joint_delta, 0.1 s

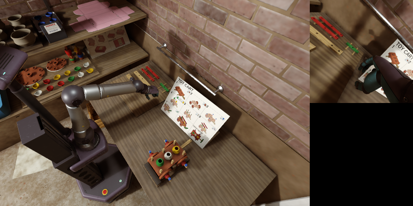R joints 9 12 7 101 6 30 -12, 569 0 939, 1 0 -100, 100 8 0, 35, tips 15 22 124, 23 72 126, 6 72 125, -10 40 66, -21 39 60. Torso joints 524. Base. Camera 169 -610 1865, 34 48 -81, 81 -58 -1

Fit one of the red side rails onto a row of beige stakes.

R391560470446402488657501t500499500m500500500r500500499l500500500 B500500500
